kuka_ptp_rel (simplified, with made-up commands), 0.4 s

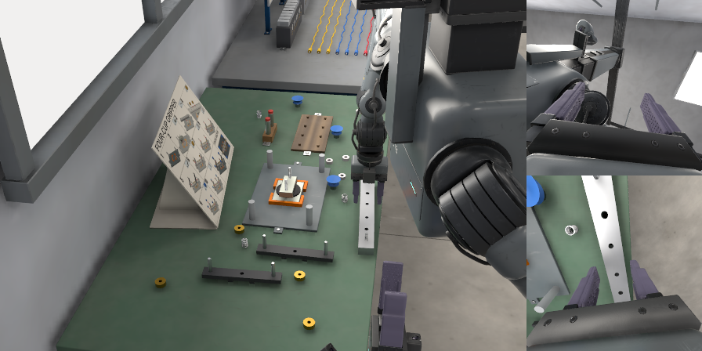R joints 42 104 -125 117 -9 -17 6, 36 -512 70, 0 0 -100, -98 20 0, 52. L joints -42 8 16 133 6 95 24, 175 293 515, -10 -30 95, 20 93 32, 94. Torso joints 607. Base. Camera 378 992 1191, -3 -83 -56, -100 7 -4

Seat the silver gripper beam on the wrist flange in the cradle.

R: PTP_REL {A1 -0.65, A2 -4.83, A3 -2.16, A4 -3.72, A5 3.34, A6 0.06, A7 1.50}
